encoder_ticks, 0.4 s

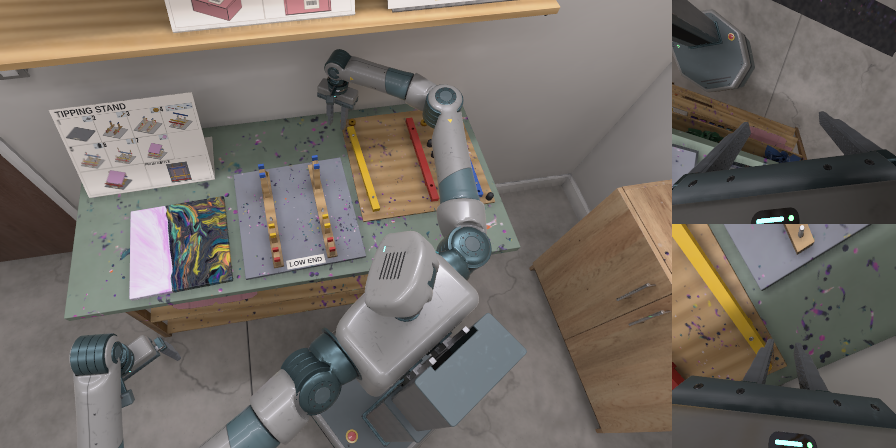R joints 99 42 -99 69 -83 89 -88, 726 -374 70, 0 0 -100, 91 43 0, 38. L joints -41 85 70 125 105 -116 35, 343 524 163, 0 0 -100, 0 100 0, 128. Torso joints 607. Base. Camera -43 283 1228, 35 -30 -89, -63 -77 1
3173,2523,922,2838,1107,3063,1046,38,1579,3017,2850,3476,3241,734,2443,128,607,0,0,2048

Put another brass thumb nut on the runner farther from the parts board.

3155,2561,929,2765,1094,3066,809,38,1579,3017,2849,3476,3241,734,2443,128,607,0,0,2048
